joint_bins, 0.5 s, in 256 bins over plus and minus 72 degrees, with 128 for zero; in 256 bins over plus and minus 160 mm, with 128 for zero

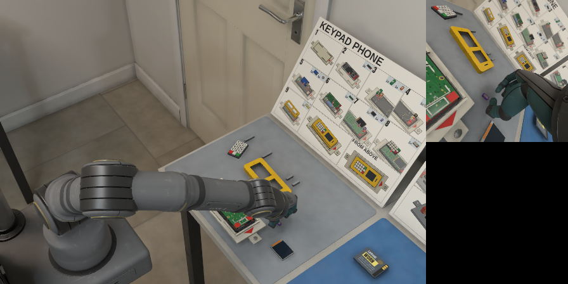R joints 86 40 58 111 -15 20 -38, 464 -204 876, 0 1 -100, 99 15 0, 7, tips 15 25 91, 15 53 92, 6 37 62. Torso joints 520. Base. Camera -45 -696 1843, 39 58 -71, 81 -58 -3

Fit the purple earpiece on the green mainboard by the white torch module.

128 128 128 128 128 128 128 9 128 128 128 128 128 128 128 128 128 128 128 128 128
